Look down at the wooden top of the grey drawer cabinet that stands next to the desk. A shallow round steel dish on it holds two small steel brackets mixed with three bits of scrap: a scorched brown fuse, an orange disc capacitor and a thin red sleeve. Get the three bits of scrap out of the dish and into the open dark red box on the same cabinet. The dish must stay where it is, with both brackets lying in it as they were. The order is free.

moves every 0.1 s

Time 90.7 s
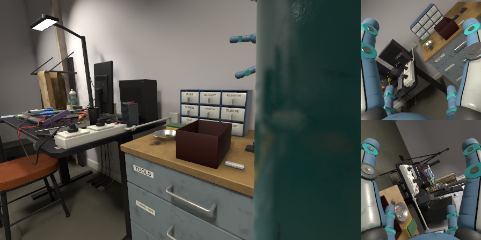C512 R535472339400507505503474597126t500427623i572500623m500572623r428500623e611525298 L413471249560506580580498440126t500573623i573500623m500427623r427500623e408520166 E442512

R500499500t500501500i499500500m500499500r501500500 L500499500
R498501502499500499500t500509500i491500500m500491500r509500500
R495503505497501498500t500512500i488500500m500488500r512500500
R491507511493502497500t500511499i489500499m500489499r511500499
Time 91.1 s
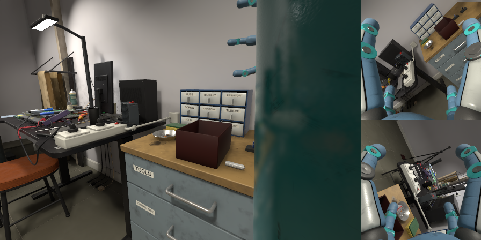C512 R533473340401509506504477597111t500438624i562500624m500562624r438500624e612525299 L413471249560506580580498440126t500573623i573500623m500427623r427500623e408520166 E442512

R485512518490503496500t500508499i490500499m500490499r510500499
R479516525487504494500t500506500i489500500m500489500r511500500
R474520530484506492500t500505500i488500500m500488500r512500500
R471523533482508492500t500505500i488500500m500488500r512500500
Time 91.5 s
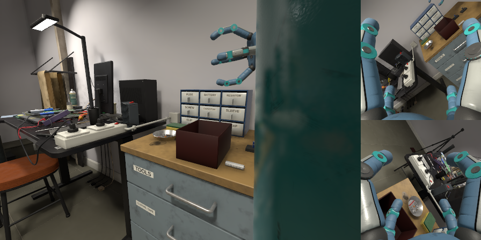C512 R523482352403521510509497600090t500446623i549500623m500549623r451500623e615517306 L413471249560506580580498440126t500573623i573500623m500427623r427500623e408520166 E442512

R470525534481509492500t500506500i488500500m500488500r512500500
R469525535481509492500t500508500i488500500m500488500r512500500
R469525536481510491500t500509500i488500500m500488500r512500500
R470524535482511491500t500509500i488500500m500488500r512500500
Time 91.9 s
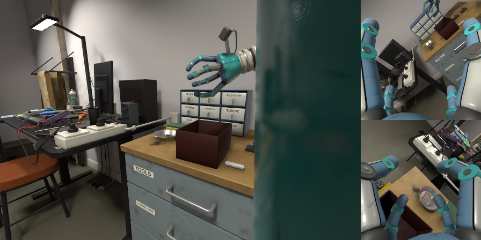C512 R509494367408537514524522595067t500455623i536500623m500536623r464500623e615504321 L413471249560506580580498440126t500573623i573500623m500427623r427500623e408520166 E442512

R472522533483512491500t500511500i488500500m500488500r512500500e489460539
R474519530484513490500t500512500i488500500m500488500r512500500
R477517526486513489500t500512500i488500500m500488500r512500500
R481514522488514487500t500512500i487500500m500487500r513500500
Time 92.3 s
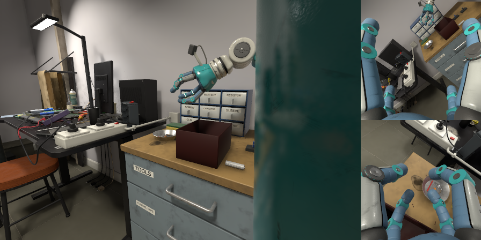C512 R499503379419555520545536582039t500469623i522500624m500522624r478500624e608487337 L413471249560506580580498440126t500573623i573500623m500427623r427500623e408520166 E442512

R485511518490514485500t500512500i489500500m500489500r511500500
R486509515491514484500t500512500i494500500m500494500r506500500
R487508514492514483500t500512500i496500499m500496499r504500499
R488508514493515483500t500504498i491500496m500491496r509500496
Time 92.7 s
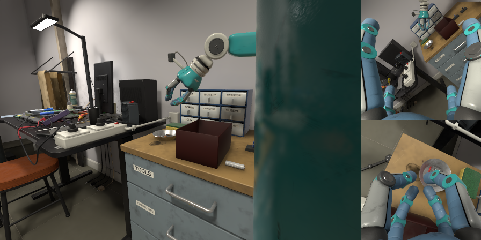C512 R493509385440575527568531566016t500484623i514500623m500514623r486500623e596468348 L413471249560506580580498440126t500573623i573500623m500427623r427500623e408520166 E442512

R488508514494515483500t500512493i478500487m500478487r522500487
R487508514494515484500t500503499i497500499m500497499r503500499
R487508513495516484500t500510496i489500493m500488493r511500493
R489511513496515484500t500516491i478500483m500477482r522500483
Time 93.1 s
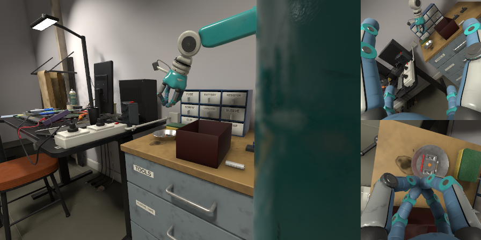C512 R487513391467589531587516546003t500491620i506500620m500507620r494500620e575449353 L413471249560506580580498440126t500573623i573500623m500427623r427500623e408520166 E442512

R491513513496514484500t500498503i506500503m500505502r494500503
R493517513497513485500t500496503i503500502m500501501r497500502
R494520512498512487500
R496522510499510489500t500498501i505500502m500504501r495500502
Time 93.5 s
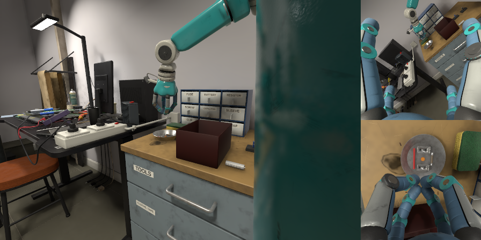C512 R485522397492595531596498529008t500488622i508500621m500509622r492500621e551439352 L413471249560506580580498440126t500573623i573500623m500427623r427500623e408520166 E442512

R499521508500507491500i504500502m500503501r496500502
R501516505500505494500
R501510504500503496500m500501501
R501505502500502498500
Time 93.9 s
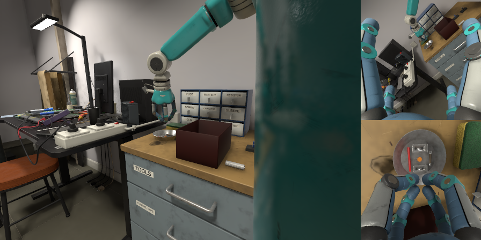C512 R485529399503595531597490522011t500488623i512500623m500512623r488500623e539441352 L413471249560506580580498440126t500573623i573500623m500427623r427500623e408520166 E442512

hold
hold
hold
hold
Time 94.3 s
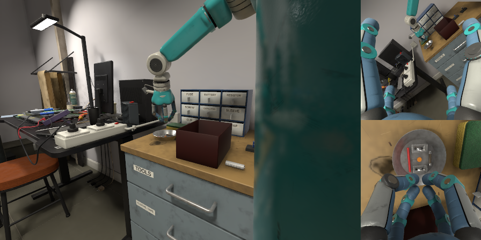C512 R485529399503595531597490522012t500487623i512500623m500513623r488500623e539441352 L413471249560506580580498440126t500573623i573500623m500427623r427500623e408520166 E442512

hold
R501498499
R501497499
hold
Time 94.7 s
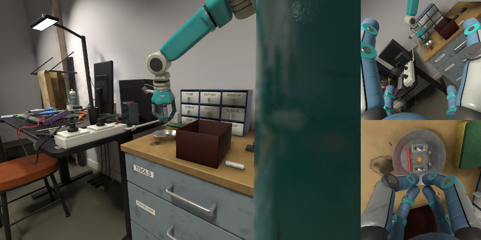C512 R485529399503595532597490522012t500487623i512500623m500513623r488500623e539441352 L413471249560506580580498440126t500573623i573500623m500427623r427500623e408520166 E442512

hold
R501499500
R501498500e503503502 L501500499
Re504505502 L501503499e500503497
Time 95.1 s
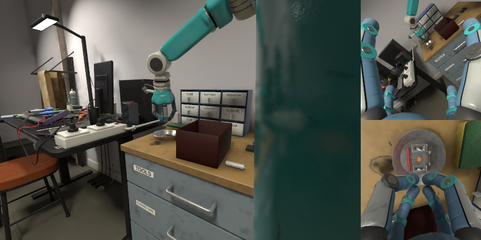C512 R485528399503595531597490522012t500487623i512500623m500513623r488500623e539441352 L413471249560506580580498440126t500573623i573500623m500427623r427500623e408520166 E442512

Re504507501 L501507500e498507497
Re505509500 L500512500e497512497
Re506511500 L500514499e497516498
Re507512500 L501516499e497518498
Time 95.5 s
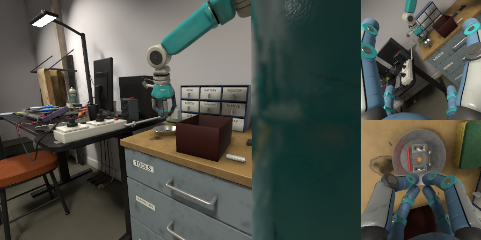C512 R485522399503595531597490522012t500487623i512500623m500513623r488500623e542439352 L413471249560506580580498440126t500573623i573500623m500427623r427500623e407519164 E442512

Re508514500 L501517500e497519498
Re508515500 L501518500e497519498
Re507515500 L501517499e497519499
R501498499e506514500 L501515499e497518499
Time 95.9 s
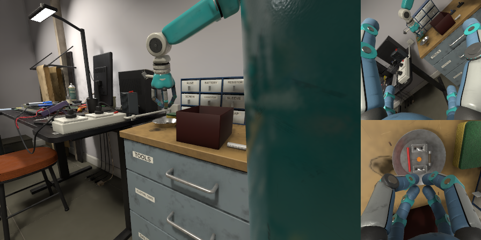C512 R485514399503595531597490522012t500487623i512500623m500513623r488500623e545437352 L413471249560506580580498440126t500573623i573500623m500427623r427500623e406518163 E442512

R501499499e505513501 L501512499e497515499
Re503510501 L501509500e498511499
L501506499e499507499
L501502499
